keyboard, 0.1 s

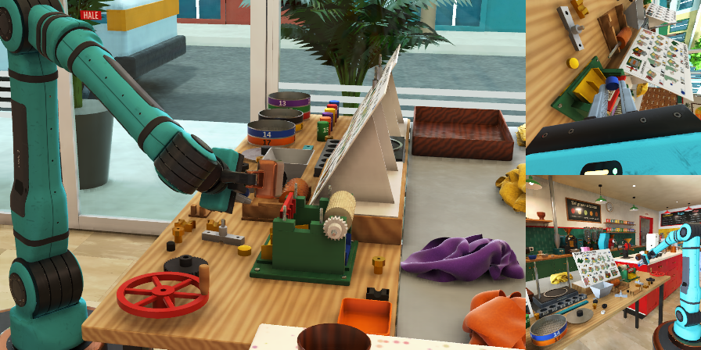R -30 479 1431, 44 48 76, 20 -88 44, 20. Base. Camera 1414, 0 30 96, 100 -1 0

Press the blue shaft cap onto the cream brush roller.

> d12 r2 s21 i3 e1 x20
